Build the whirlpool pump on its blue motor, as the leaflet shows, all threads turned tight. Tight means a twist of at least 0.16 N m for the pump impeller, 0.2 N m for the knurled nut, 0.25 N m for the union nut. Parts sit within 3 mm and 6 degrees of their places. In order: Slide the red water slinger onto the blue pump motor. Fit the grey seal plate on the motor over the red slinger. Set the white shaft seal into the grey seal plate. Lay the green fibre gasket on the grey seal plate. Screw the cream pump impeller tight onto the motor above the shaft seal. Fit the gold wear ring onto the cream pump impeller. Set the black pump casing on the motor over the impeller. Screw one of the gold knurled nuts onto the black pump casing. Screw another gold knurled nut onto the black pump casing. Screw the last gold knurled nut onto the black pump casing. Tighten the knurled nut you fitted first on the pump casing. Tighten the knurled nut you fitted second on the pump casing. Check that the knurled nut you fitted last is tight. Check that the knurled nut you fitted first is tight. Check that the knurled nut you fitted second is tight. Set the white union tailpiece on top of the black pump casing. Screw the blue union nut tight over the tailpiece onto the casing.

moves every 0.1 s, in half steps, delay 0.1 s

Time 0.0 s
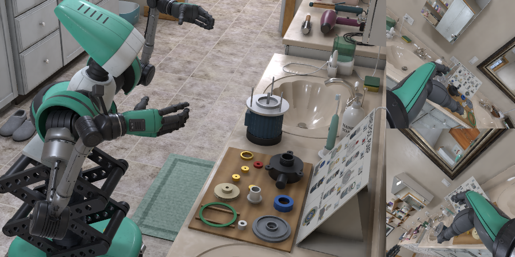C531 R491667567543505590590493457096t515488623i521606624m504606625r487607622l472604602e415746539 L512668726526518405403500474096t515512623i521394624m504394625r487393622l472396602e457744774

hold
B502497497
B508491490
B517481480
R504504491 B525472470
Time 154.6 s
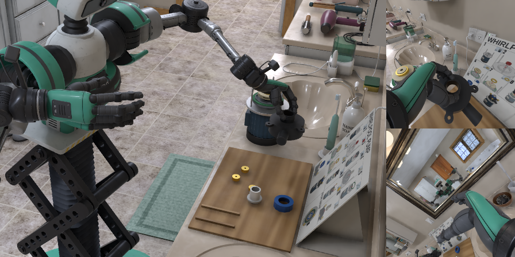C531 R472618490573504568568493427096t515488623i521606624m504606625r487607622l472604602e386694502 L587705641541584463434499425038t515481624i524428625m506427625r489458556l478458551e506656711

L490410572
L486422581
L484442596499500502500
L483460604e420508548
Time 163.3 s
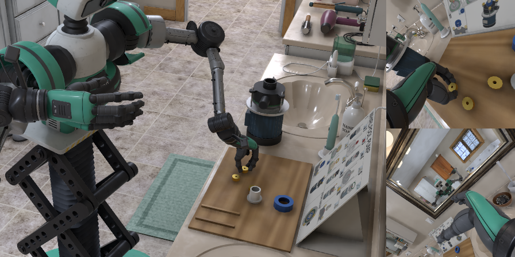C531 R472618490573504568568493427096t515488623i521606624m504606625r487607622l472604602e386694502 L557757627500600500416500445020t515472624i524439626m506436625r490460566l478461560e522670687

Lt501484495i498509497m500506497r500500497l501500497
Lt502482495i498509497m499508497
L500490500t502482495i499509497r500500497l501499497
L500478500m500508497r500500497l501499497e501488503
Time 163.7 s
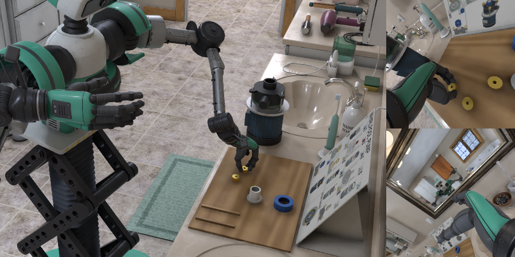C531 R472618490573504568568493427096t515488623i521606624m504606625r487607622l472604602e386694502 L557757627500600500416500445017t515470624i523440625m506437625r490460564l479461557e522670687

L500460500m500509497e500478509
L500450500i498509497r500500497l500500498
L500448500t503482494l500500498
L500458500i498509497r500499497l500500498
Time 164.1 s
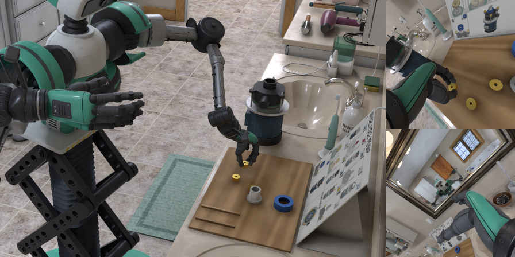C531 R472618490573504568568493427096t515488623i521606624m504606625r487607622l472604602e386694502 L557751627500600500416500445016t515470624i524440625m506437625r490460561l479460554e521666689

L500476500t503481494i498510497m500509496r500499497l500499498
L500492500
L500498500
Lr500499499l500499499
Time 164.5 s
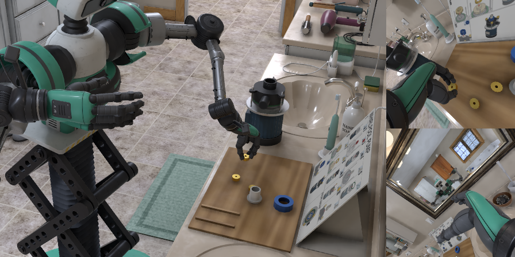C531 R472618490573504568568493427096t515488623i521606624m504606625r487607622l472604602e386694502 L557745627500600500416500445016t515470624i524441625m506437625r490459557l479459552e521665690

L500496500t501483494i499509497m499508497
L499480502i499506498m500503499r499499499
L502458505500502500500t499510504i501497502m500495504r500502510l501503509
L507432518500506500500t499507504i501500502m501498504r500502510
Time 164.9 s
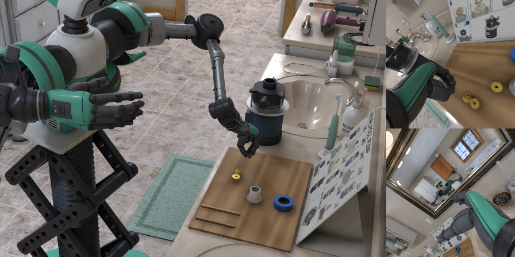C531 R472618490573504568568493427096t515488623i521606624m504606625r487607622l472604602e386694502 L557744627500600500416500445000t516456620i523447623m506447621r490458556l478458551e521664691

L513416534500510500500t499505504
L510436531500510500500t500499501i500504500m500503501
L504472515t500496501m500505501
L501496503t500495500m500505500
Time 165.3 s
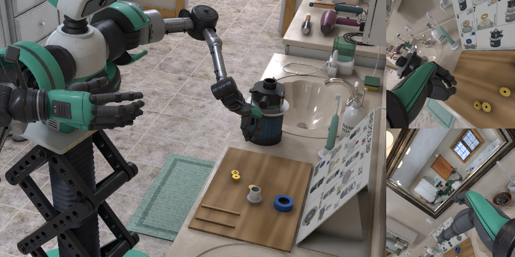C531 R472618490573504568568493427096t515488623i521606624m504606625r487607622l472604602e386694502 L559729632501600500413501450001t515462624i524447626m507445625r490460566l479461560e516659699

Lm500502500
Lt501491497i499505499m499505498r500500499l500499499
Lt502483493i498509497m499508495r500500497l500500497
L498500499t502481492i497510496m499509495r500500498l501500498
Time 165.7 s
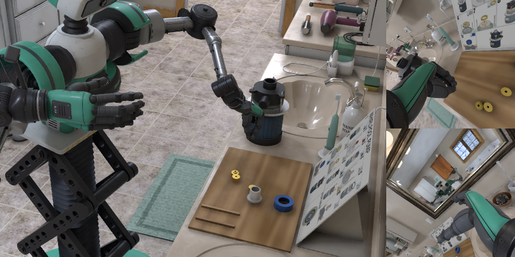C531 R472618489573504568568493427096t515488623i521606624m504606625r487607622l472604602e386694502 L559729632500600500413500451000t515458625i524449626m506448626r490460566l479461560e516659700

L491510485500496500500t501491496i499501499m500501498
L481522468500492500500t500510500i501486501m500488500r500500501l500500501
L469538447500488500500t500519501i501478501m500483501r500500502
L459550434500484500500t500521501i501486499m500480501l500500501
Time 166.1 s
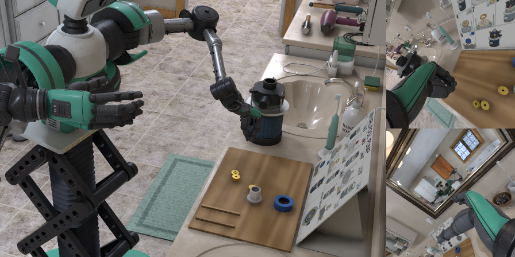C531 R472618490573504568568493427096t515488623i521606624m504606625r487607622l472604602e386694502 L557731629500600500414500448000t515456623i524447626m506447624r490460564l479461558e518660697

L457560433500484500500t500516501i499488499l500500501
L465564445501486498500i499495499e524534425
L480558467
L490546487500496500500
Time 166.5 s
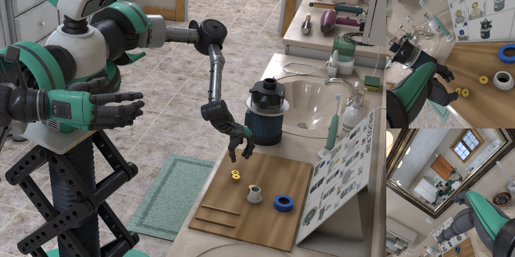C531 R472618489573504568568493427096t515488623i521606624m504606625r487607622l472604602e386694502 L550743617500600501420501439035t515478624i524428625m506428625r490460566l479461559e524667681

L496526498
hold
L500500500
hold
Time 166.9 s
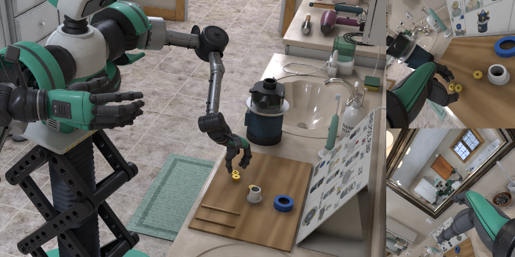C531 R472618490573504568568493427096t515488623i521606624m504606625r487607622l472604602e386694502 L548749615500600501422501438037t515479624i524427625m506427625r490460566l479461559e525670678

L500502500
L500514500498500499500
L503526499
L501534498497502501500
L501532498
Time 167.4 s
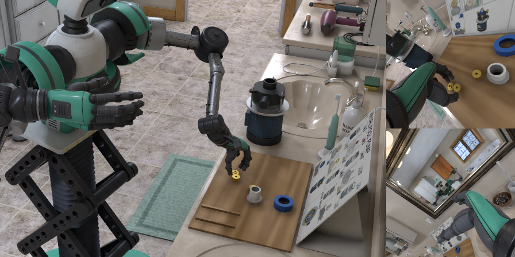C531 R472618490573504568568493427096t515488623i521606624m504606625r487607622l472604602e386694502 L548752615501600500422501438037t515479624i524427625m506427625r490460566l479461559e524672677

L500526500
L500518500
hold
hold
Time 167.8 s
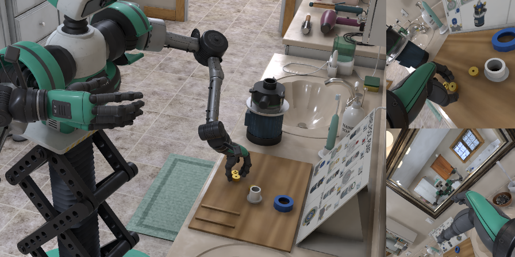C531 R472618490573504568568493427096t515488623i521606624m504606625r487607622l472604602e386694502 L549758615500600499421500439037t515479624i524427625m506427625r490460566l479461559e524674676

L500500500
hold
Lt500496500i500502500m500503500
Lt500494500i500504500m500505500
Lt500494500m500505500
Lt500495500i500504500m500505500
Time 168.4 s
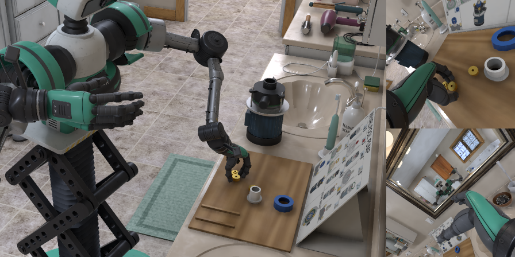C531 R472618490573504568568493427096t515488623i521606624m504606625r487607622l472604602e386694502 L549758615500600499421500439030t515475625i524430625m506430625r490460566l479461559e524674676

Lt500495500i500504500m500505500
Lt500496500i500504500m500505500
Lt500496500i500504500m500505500
Lt500501500i500504501m500500499
